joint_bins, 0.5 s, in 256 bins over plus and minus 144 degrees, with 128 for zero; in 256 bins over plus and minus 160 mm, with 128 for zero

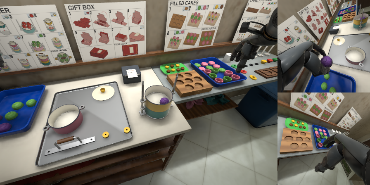R joints 77 114 -66 98 -92 70 -142, 521 -471 261, 0 0 -100, 86 -51 0, 80, tips 17 -1 124, 28 95 125, 6 95 125, -13 40 67. L joints 70 87 -43 65 120 -92 -32, 570 481 286, -14 -13 -98, -78 63 2, 23, tips 16 -19 123, 26 -73 125, 6 -44 68, -13 -41 61. Torso joints 572. Base. Head -7 43. Camera 132 -10 511, 72 -9 -69, -12 -99 0

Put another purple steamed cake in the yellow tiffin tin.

128 128 128 128 128 128 128 213 128 128 128 128 128 128 128 128 128 128 128 128 126 128 131 144 132 131 133 23 128 128 128 128 128 128 128 128 128 128 128 128 128 128 128 128 128 128
